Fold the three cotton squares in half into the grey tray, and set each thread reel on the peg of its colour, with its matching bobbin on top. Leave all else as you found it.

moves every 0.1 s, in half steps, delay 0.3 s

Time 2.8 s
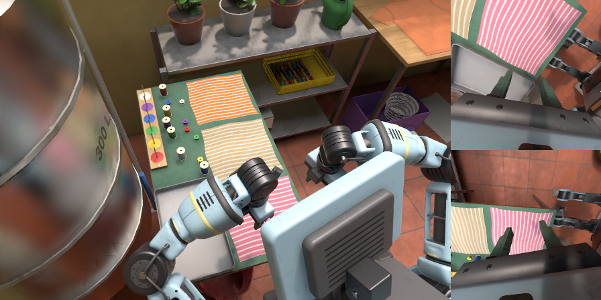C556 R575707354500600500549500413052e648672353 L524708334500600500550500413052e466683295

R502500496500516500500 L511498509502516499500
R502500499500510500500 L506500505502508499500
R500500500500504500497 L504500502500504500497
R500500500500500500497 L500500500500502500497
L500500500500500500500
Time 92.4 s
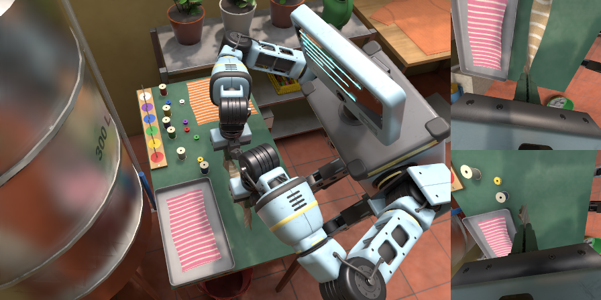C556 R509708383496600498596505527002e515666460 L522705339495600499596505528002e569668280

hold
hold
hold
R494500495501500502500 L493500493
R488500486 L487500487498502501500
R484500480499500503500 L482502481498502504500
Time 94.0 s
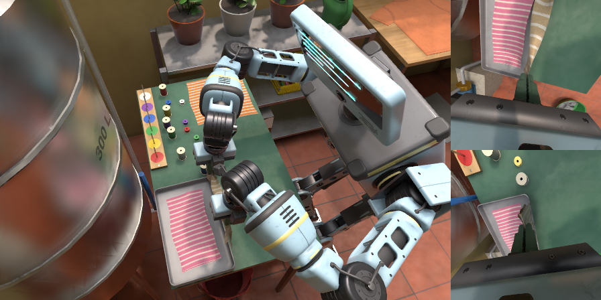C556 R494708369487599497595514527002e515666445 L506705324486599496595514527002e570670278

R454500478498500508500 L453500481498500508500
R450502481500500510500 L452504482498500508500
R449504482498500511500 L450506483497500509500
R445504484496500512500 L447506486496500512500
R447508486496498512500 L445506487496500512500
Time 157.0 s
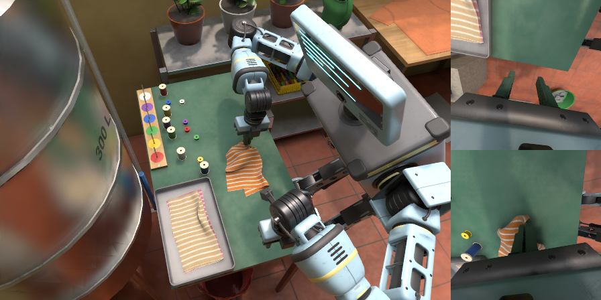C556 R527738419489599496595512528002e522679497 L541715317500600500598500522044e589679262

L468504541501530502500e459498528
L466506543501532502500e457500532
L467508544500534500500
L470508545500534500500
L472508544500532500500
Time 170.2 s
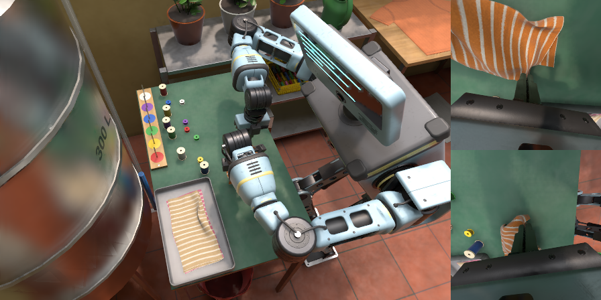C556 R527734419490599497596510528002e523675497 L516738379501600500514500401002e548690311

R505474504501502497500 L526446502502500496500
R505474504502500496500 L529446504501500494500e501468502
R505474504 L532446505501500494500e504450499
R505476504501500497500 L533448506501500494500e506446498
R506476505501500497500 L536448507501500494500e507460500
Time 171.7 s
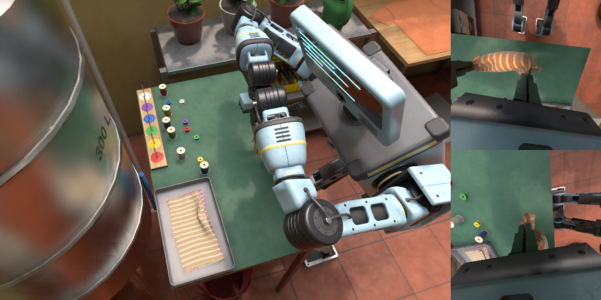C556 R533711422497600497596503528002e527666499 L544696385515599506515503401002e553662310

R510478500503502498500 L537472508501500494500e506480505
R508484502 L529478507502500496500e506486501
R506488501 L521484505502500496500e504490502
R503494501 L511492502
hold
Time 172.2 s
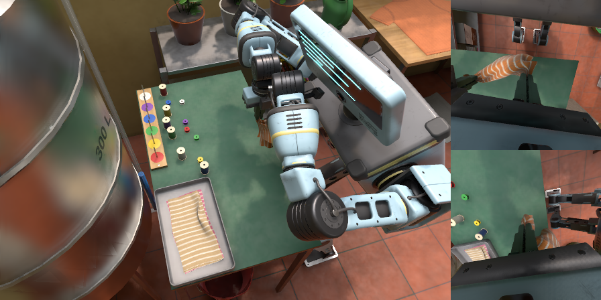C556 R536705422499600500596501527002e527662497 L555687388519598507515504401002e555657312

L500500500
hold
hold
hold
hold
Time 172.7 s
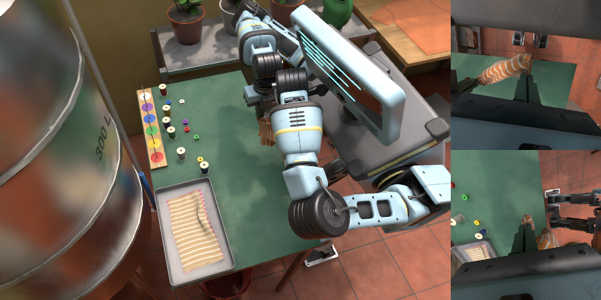C556 R536704422500600500596500527002e527662497 L556686388521598507515504401002e555656312

hold
hold
hold
hold
hold
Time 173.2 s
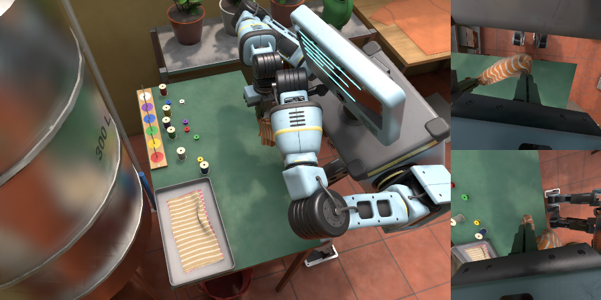C556 R536704422500600500596500527002e527662497 L556686388521598507515504401002e555656312

hold
hold
R501504502 L502506499
R501508502 L502516499
R501514502e502500503 L503522501
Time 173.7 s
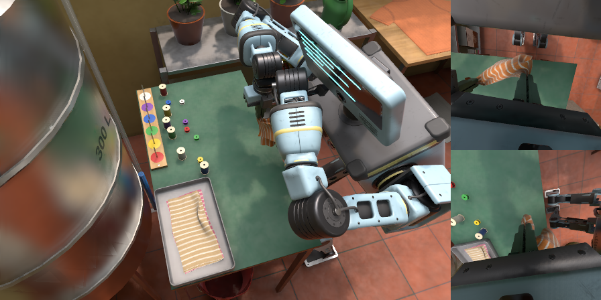C556 R536704422500600500596500527002e527662497 L556686388521598507515504401002e555656312

R501518502 L503526501
R501518502499500498500 L503530501
R502522503 L503536498
R501526504500498500500 L502540499
R499528503 L502544499e496518491
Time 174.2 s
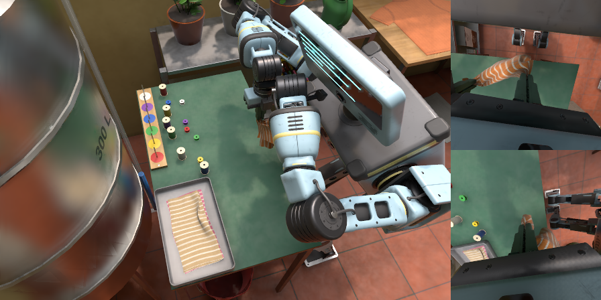C556 R537708423500600500596500527002e527663498 L557693388521598507515504401002e554660311

R499528503 L499546498501500502500
R499528503 L499548498
R495530503 L496550498499500503500
R493532505 L492550498
R492530503 L489548498499500503500
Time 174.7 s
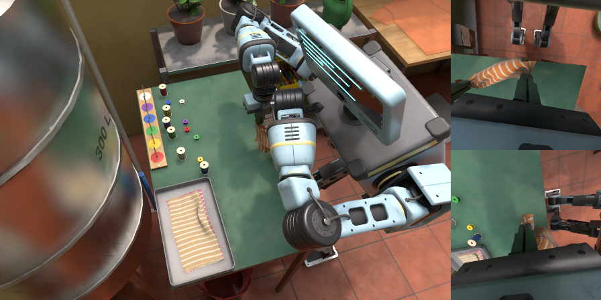C556 R537715423500600500596500528002e527667499 L557705388520598507514504401002e552666309

R492528503 L488544496499500506500e498516497
R491524501 L484540494499500506500e499512496
R490522500e499506503 L478534493499500506500e498512494
R487518499 L470530492497500507500
R484516499 L463528489497500507500
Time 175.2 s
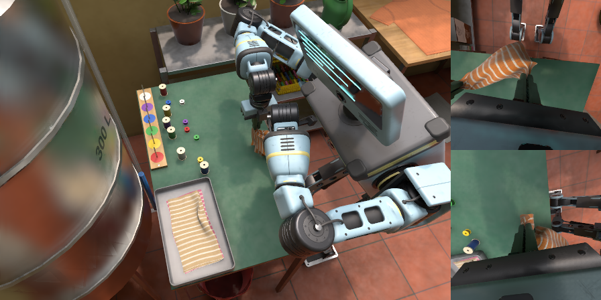C556 R534723424500600500596500528002e526672500 L554718387517598506514504401002e551672308

R483516497 L457526486497500507500
R482514495 L454522486498500508500
R482512495 L454522486498500508500
R482512495 L454522486497500507500
R482512495 L455522487497500507500e501504494
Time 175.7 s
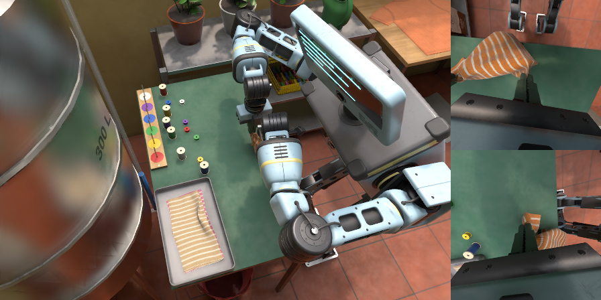C556 R530728423500600500596500528002e525674500 L544725383510599504514502401002e551676306

R482512495 L456522489499500506500e501504497
R481512494 L458520488499500506500
R481510494 L458520488499500506500
R482510495 L456520489497500507500
R481510494 L456520489497500507500
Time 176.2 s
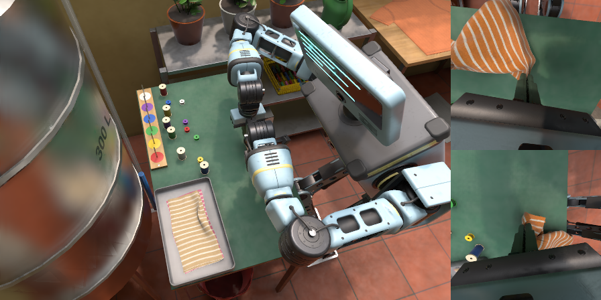C556 R525731422500600500596500528002e524676498 L532731379505600502514501401002e551678305

R483508492 L457520491499500506500
R485508493 L459522489
R484508491 L459522489
R485506489 L462522490e497504507
R488504486 L464520490e497504507
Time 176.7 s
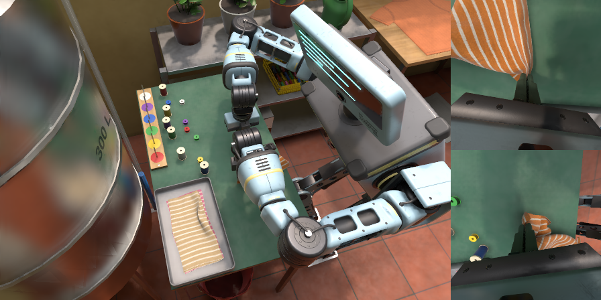C556 R520734420500600500596500528002e523677497 L520737376501600500514500401002e550682306

R492504488 L468518493
R492504488 L474518494
R493504490 L477514494
R496504491 L481512496
R495502493 L486508497
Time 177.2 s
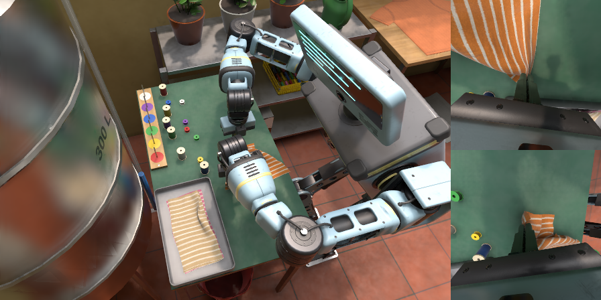C556 R517735417500600500596500528002e521678493 L511743374501600500514500401002e549685308

R498500497 L492504498
L497502499
hold
hold
L501500497500500500510
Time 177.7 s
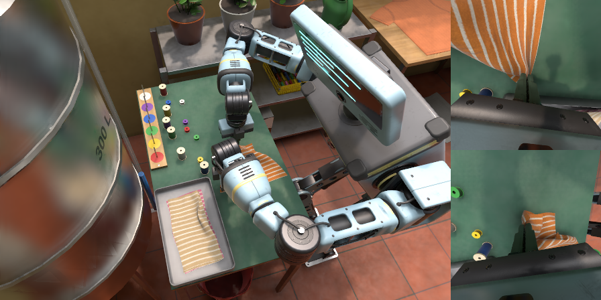C556 R516735416500600500596500528002e520678492 L507745373500600500514500401002e549686309

L501500497501500502513
hold
L502502499498500501507
L501502497
R498498501 L501500497500498500504
R499498503 L502490496
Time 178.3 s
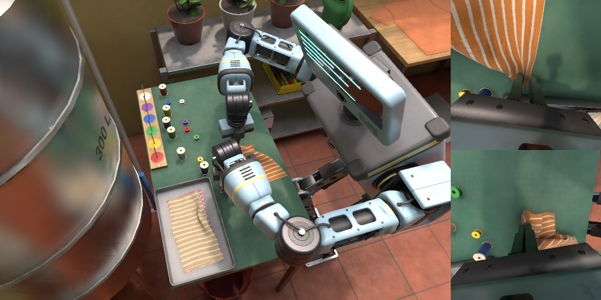C556 R516735416500600500596500528002e520678492 L507745372500600500514500401022e549686308

R500498507 L503482498500496500504
R500500510 L503478498
R501500512 L505478497500494500504
R501498512 L512476497500482500500
R500496514 L518476498500472500504
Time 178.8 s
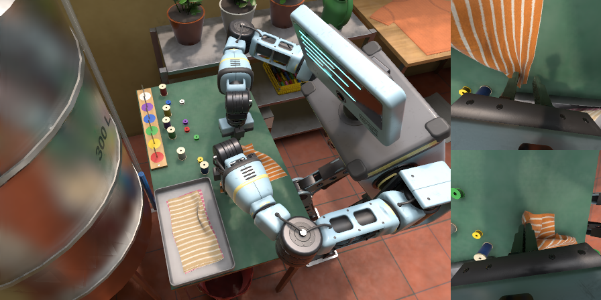C556 R516735417500600500596500528002e521678493 L508742372499600500516500401030e550685308

R501498516 L520478498500466500500e504480492
R501498516 L522478497499464498503
R500498514e509492513 L522478497499464498500
R499498516 L520478498500466500504
R500498517 L520478498500466500500
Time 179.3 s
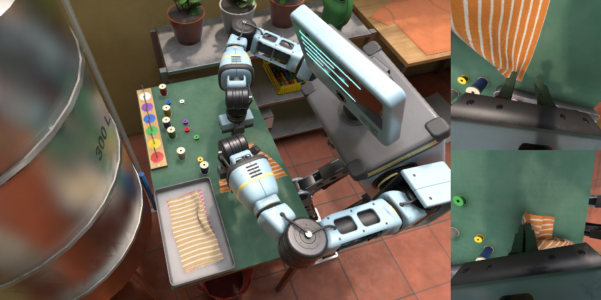C556 R516735421500600500596500528002e523679497 L513736371499600500541500409041e551680305

R501498516 L522480500500464500503
R500498510 L519488504500464500500
R501498504 L519496506502464499503
R499500503 L517500508502464499500e502490499
R499500503 L518500509500464500503
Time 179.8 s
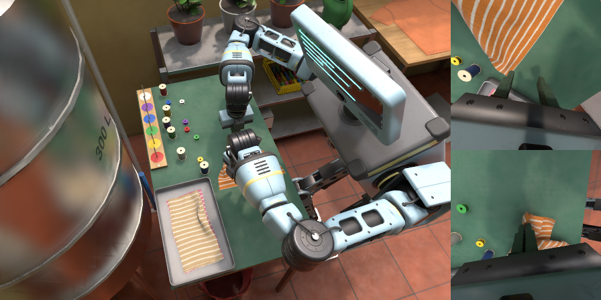C556 R516734425500600500596500528002e525678501 L518730371499600500569500428048e552677303

L518500509500464500500
R501500502 L518500509499464498503
R501500504 L520500508499464498500
L520500508500464500503
R499500503 L518500509500464500500
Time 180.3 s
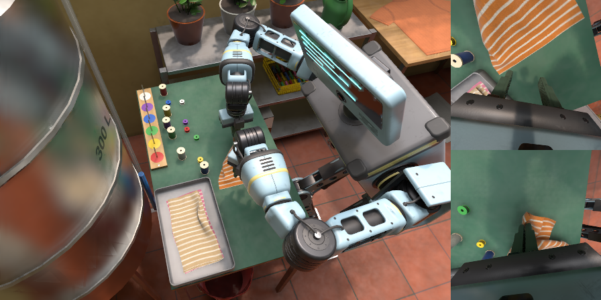C556 R517734425500600500596500528002e525678501 L523730373499600500590500456057e553675303

R501500502 L516502509500464500500
L513508513500466500500e498492508
L510512515500468500500
L510514515500468500500
R499500503 L509514516502468499500
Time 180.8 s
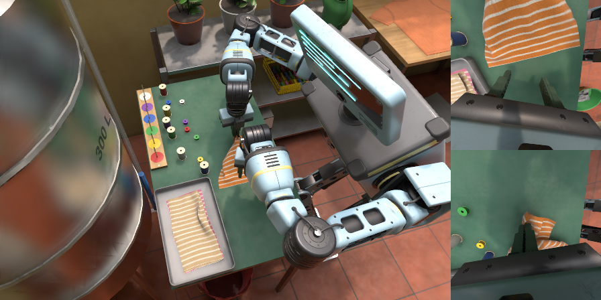C556 R517734426500600500596500528002e526678502 L528731376499600500599501488060e552674304

L510514518502466499500
L510514518500466500500
L509514516500468500500
L509514513500470500500
L506508508500482500500
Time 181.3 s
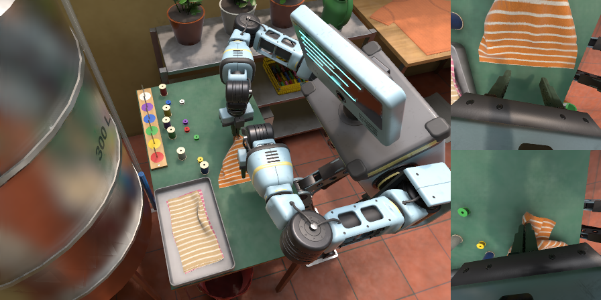C556 R517734427500600500596500528002e526678502 L531735381500600500598500520060e551674307

L502502503
hold
hold
R501502502496500498500 L497510509500502500500
R501504502492500498500 L492522517500504500500e494504519
R502506503489502498500 L491528523500506500500
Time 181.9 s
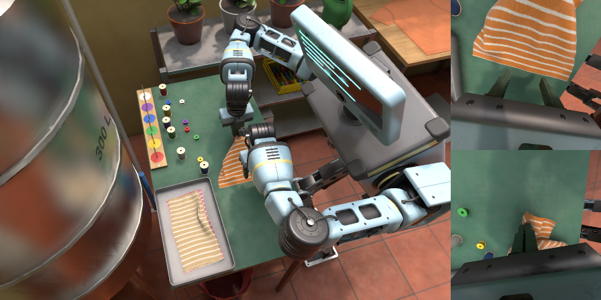C556 R517734426500600500596500528002e526678502 L532737383500600500594500533060e550675309

R502506503488502496500 L491528523500508500500
R502506503489500495500 L493528522500508500500
R501506502492500496500 L494522519
R501504502496500498500 L496512512500502500500
hold
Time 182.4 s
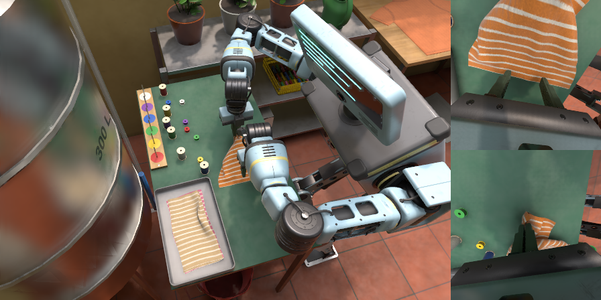C556 R517735427503600491596500527002e529681508 L530743388500600500596500528060e548678315

hold
hold
L496504498
L491506497
L493508497
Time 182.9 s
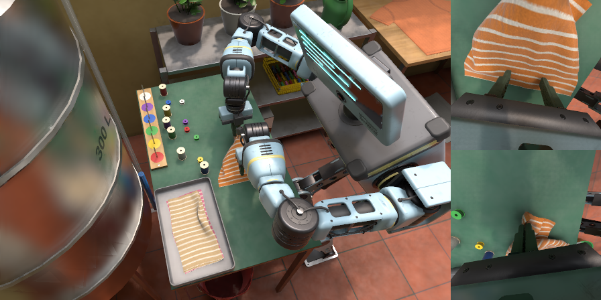C556 R517736427504599489596499527002e530682509 L529745390500600500596500527060e547679317

L497508499
hold
hold
hold
L500500500
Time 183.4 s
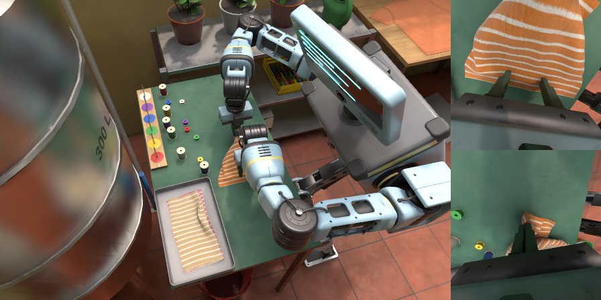C556 R517736427504599489596499527002e530682509 L528747389500600500596500527060e547681317

L500502500
L500506500
L500508500
L500508500
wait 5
L500508500502500499495
hold
L500506500
hold
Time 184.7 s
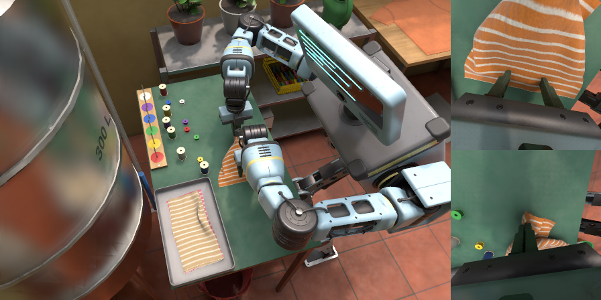C556 R517736427504599489596499527002e530682509 L528747389500600500596500527056e547681316

L501506502500500500497
L501508502500500500497
L500508500502500499495
R500500500 L500506500
L502506499500500500497
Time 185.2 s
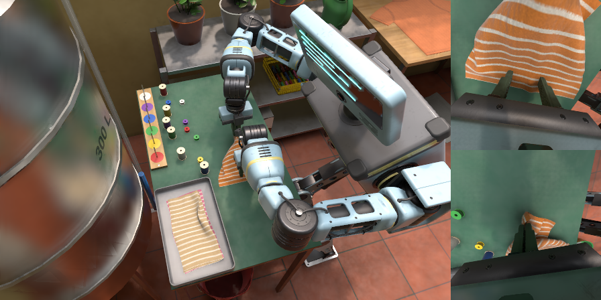C556 R517736427504599489596499527002e530682509 L528747389499600500596501527052e547681317

L502508499
L502508499499500498495
hold
L500506500500500500497
hold
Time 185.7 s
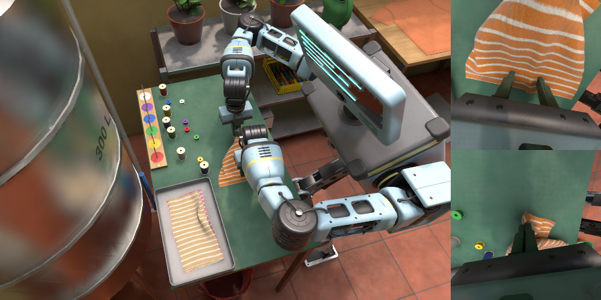C556 R517736427504599489596499527002e530682509 L528747389500600500596500527041e547681316

L500508500502500499495
hold
hold
hold
L502508499500500500497
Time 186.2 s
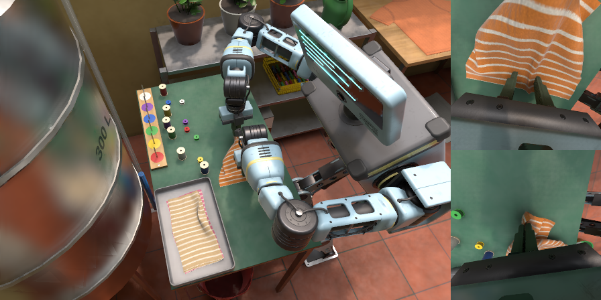C556 R517736427504599489596499527002e530682508 L528747389500600500596500527034e547681316

hold
L502506499499500498495
hold
L500508500500500500497
hold
L500508500502500499495
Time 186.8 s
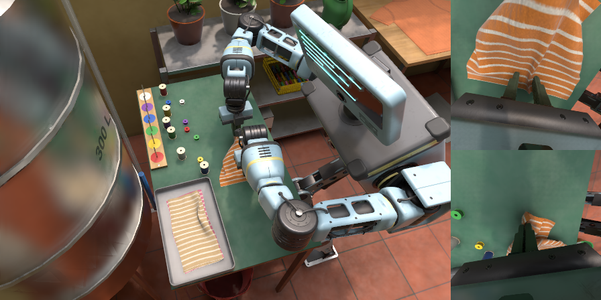C556 R517736427504599489596499527002e530682509 L528747389500600500596500527027e547681317

hold
L500506500500500500496
hold
L502508499499500498496
hold
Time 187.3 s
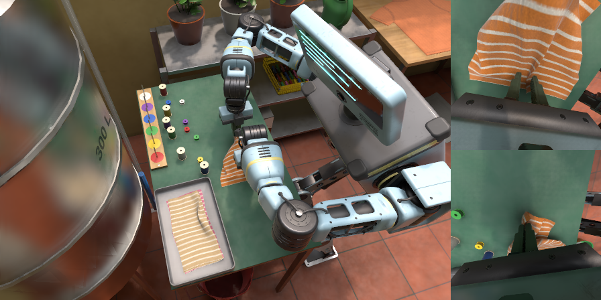C556 R517736427504599489596499527002e530682508 L528747389500600500596500527017e547681316

L500508500500500500496
hold
L500506500500500500497
hold
L499508498500500500497
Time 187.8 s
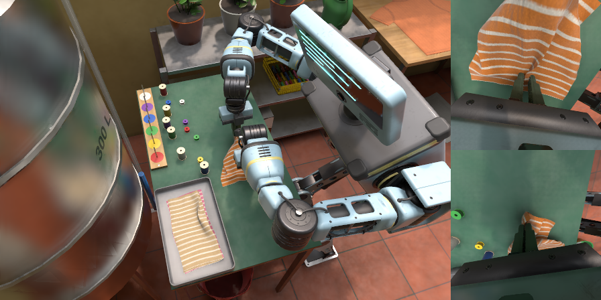C556 R517736427504599489596499527002e530682509 L528747389500600500596500527011e547681317

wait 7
L498506497
hold
hold
L498508497
hold
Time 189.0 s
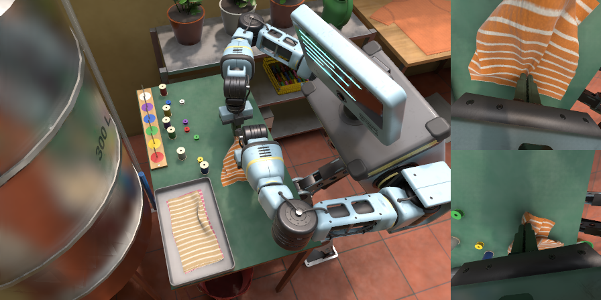C556 R517736427504599489596499527002e530682509 L528747390500600500596500527002e547681317

hold
hold
hold
hold
hold
hold
hold
hold
hold
hold
hold
L498506497
hold
L498508497
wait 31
L499500498500500500512
L497500499500500500526
L496496498
L496494498500500500519
L494492499
L494492499500500500508
L496494498
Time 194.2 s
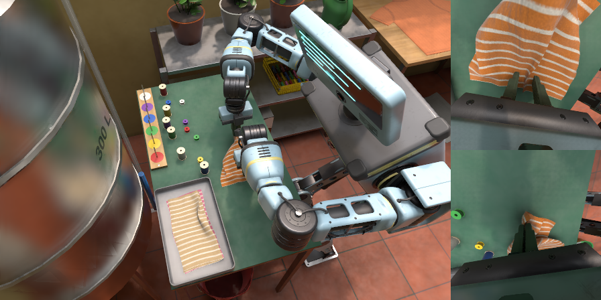C556 R517736427504599489596499527002e530682508 L528747389500600500596500527035e547681316

hold
hold
L498500501
hold
L500500500
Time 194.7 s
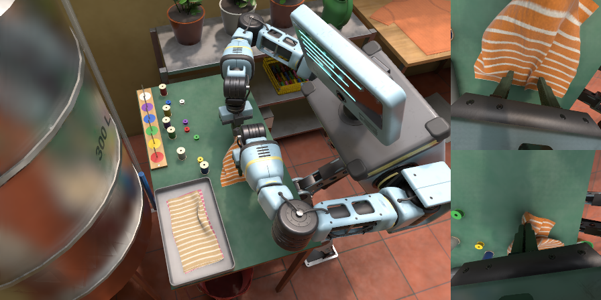C556 R517736427504599489596499527002e530682509 L526745389500600500596500527050e547680316

L500500500500500500492
L497500499
L496500501
L496502501
L498506501
L500508500
L500508500
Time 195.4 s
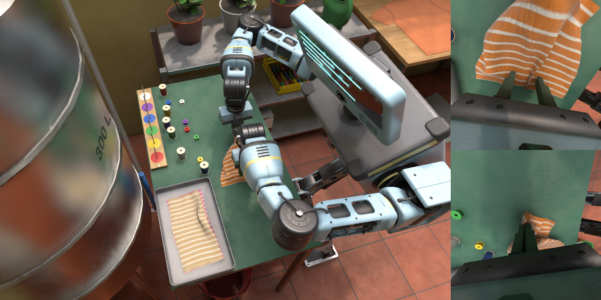C556 R517736427504599489596499527002e530682509 L526745389500600500596500527042e547681316

hold
hold
hold
L500502500
L500504500
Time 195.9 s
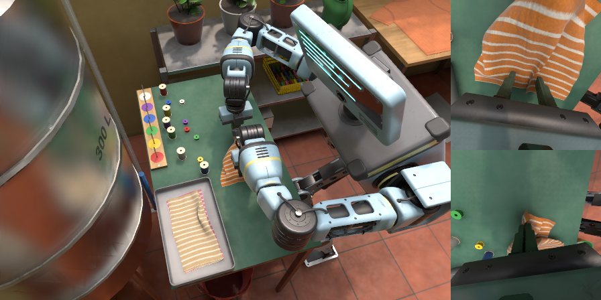C556 R517736427504599489596499527002e530682509 L526747389500600500596500527042e547682317

L500506500
L500506500
L500508500
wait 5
L500508500502500499495
hold
L500506500
L503506501499500498500
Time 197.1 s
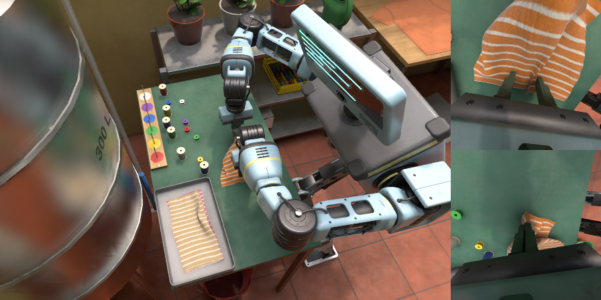C556 R517736427504599489596499527002e530682509 L526747389500600500596500527042e547682317

L503506501499500498497
hold
L502508499
hold
L503506501502500499495
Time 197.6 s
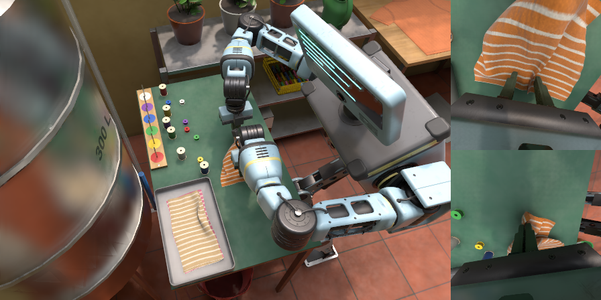C556 R517736427504599489596499527002e530682509 L526747389500600500596500527035e547682317

hold
L502508499
hold
L502508499499500498497
hold
L503506501
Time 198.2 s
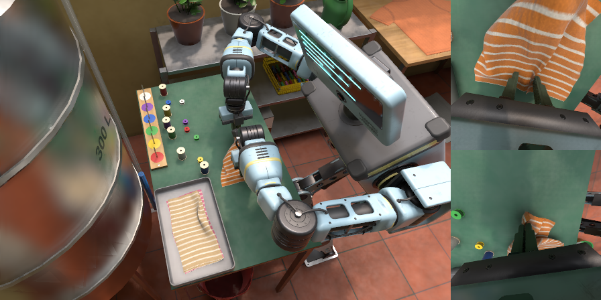C556 R517736427504599489596499527002e530682509 L526747389500600500596500527030e547682316

hold
L502508499502500499495
hold
hold
L503506501
L503506501499500498496
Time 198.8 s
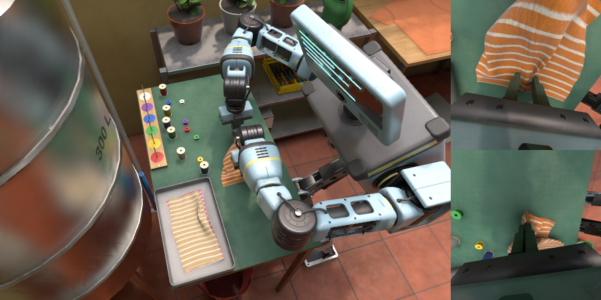C556 R517736427504599489596499527002e530682509 L525747389500600500596500527023e547682316

hold
L502508499
hold
L502506499502500499496
hold
hold
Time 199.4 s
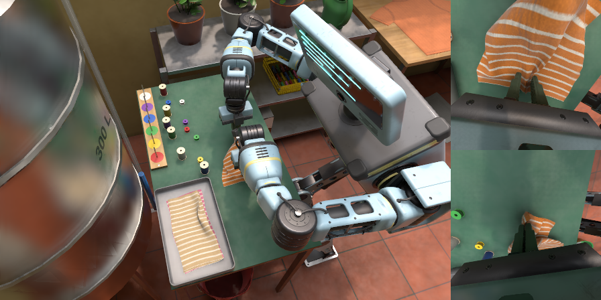C556 R517736427504599489596499527002e530682509 L526747389500600500596500527020e547682317

L503508501
L503508501499500498496
hold
L502506499
hold
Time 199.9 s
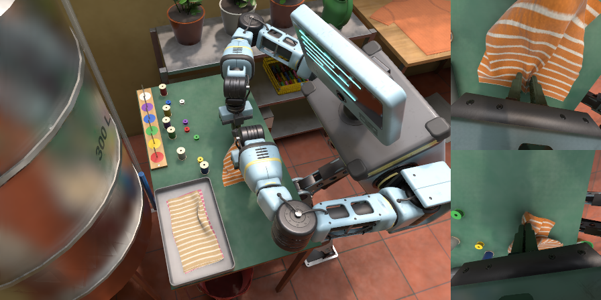C556 R517736427504599489596499527002e530682508 L526747389500600500596500527013e547682317

L502508499500500500496
hold
hold
L502506499
L502506499501500497497
hold
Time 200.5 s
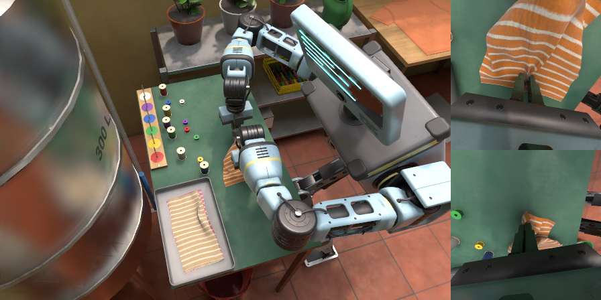C556 R517736427504599489596499527002e530682509 L526747389499600500596501527009e547682317

L500508500500500500505
hold
L499506498500500500495
hold
L500508500
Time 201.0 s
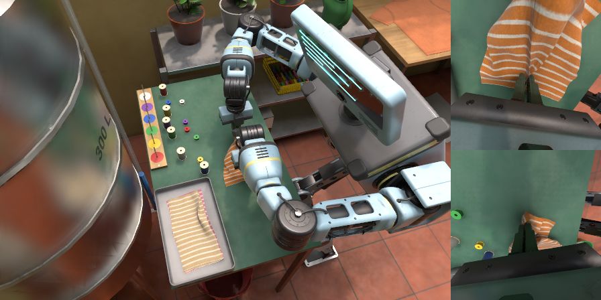C556 R517736427504599489596499527002e530682508 L526747389500600500596500527006e547682317

hold
L500506500
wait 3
L500508500
hold
hold
R498496501503500501500 L501496497
R497490502507500503500 L504484495
R497484502508498504500 L504466492
R496478505511498505500 L505454489
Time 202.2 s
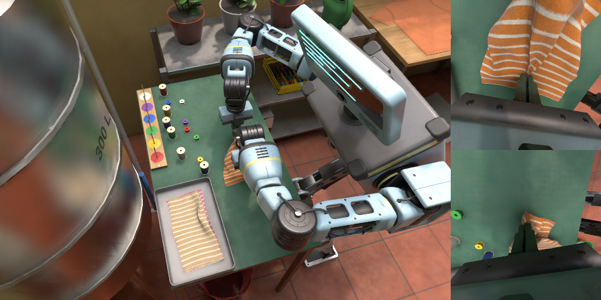C556 R517736428504599490596499527002e530681508 L526747389500600500596500527002e547682316

R495472503512500504500 L505448487
R494466499511500502500 L506442484
R494458492 L505438479
R497452485 L503434476e514460481
R496448481 L501436473e515460480
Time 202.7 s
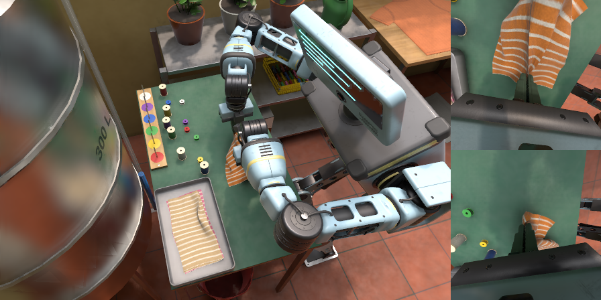C556 R516729428500600499596500528002e527677504 L527734386500600500596500527002e549676313

R497446475 L500438471e516468477
R497452471 L499446467e516474474
R496458466 L500454464
R495468465501500502500 L498466462
R494474463499500503500 L498474458498500501500
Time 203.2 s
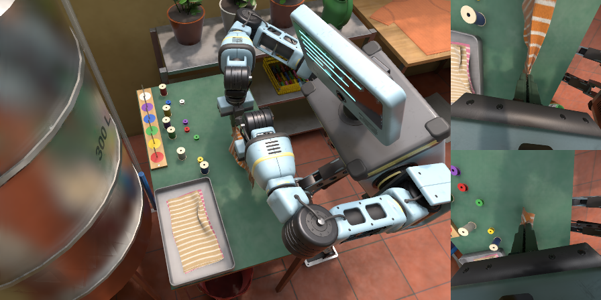C556 R515715422500600500596500528002e525670498 L528717378500600500596500527002e553667306

R492478457499500503500 L494478453498500504500
R492480452499500503500e488476455 L493480447
R490482446499502503500 L491482441
R489482442499502503500 L490482439499500503500e527496457
R489486437499500503500 L489486435e529492458
